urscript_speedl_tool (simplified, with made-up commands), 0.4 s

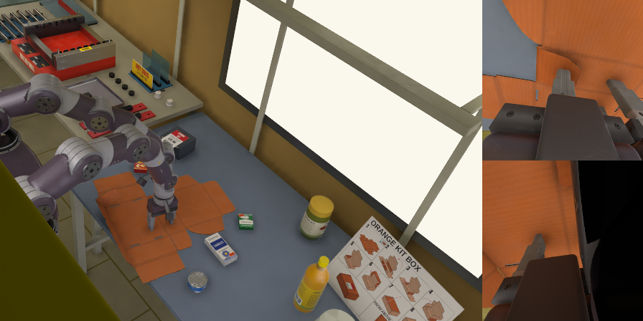R -52 1344 1147, 0 100 0, 86 0 52, 66. L -70 1330 1253, -1 100 0, 52 1 -86, 0. Base. Camera 1358, 12 65 75, 98 -17 0

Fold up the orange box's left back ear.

right: speedl(in_tool([0.000, 0.000, 0.000, 0.00, 0.00, 0.00]), a=5)
right: rq_move(77)
left: speedl(in_tool([0.000, -0.004, -0.027, 0.00, 0.00, 0.00]), a=5)
left: rq_move(255)
set_base([0.000, 0.000, 0.000])
